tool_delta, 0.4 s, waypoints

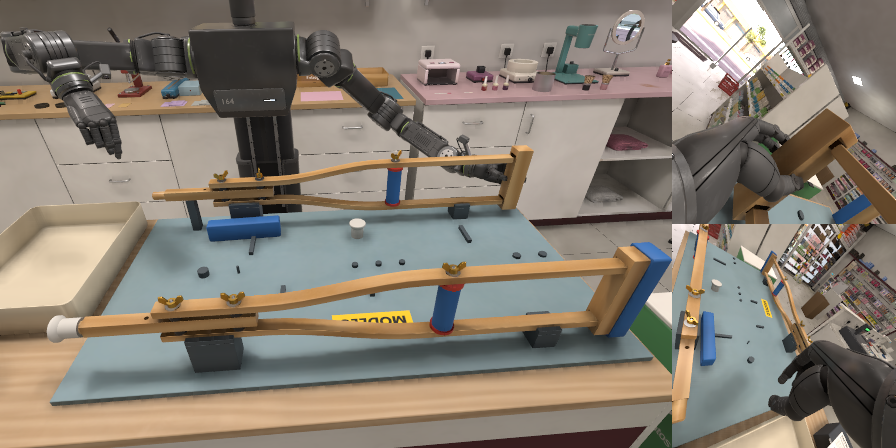R -448 286 700, 0 100 0, 75 0 -66, 9, tips 12 24 104, 13 54 105, 6 36 63, -8 34 56, -18 33 50. L 450 438 862, 10 -5 -99, -99 -1 -10, 31, tips 14 -17 104, 24 -61 105, 4 -61 105, -8 -36 47, -18 -35 43. Base. Camera 551, -1 55 83, 100 1 0

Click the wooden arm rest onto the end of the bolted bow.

R500500500500500500501t500500500i500499500m500500500r500500500l500500500 L498499500499499502485t507455477i493526490m500522490r500501500l500500500 B500500500
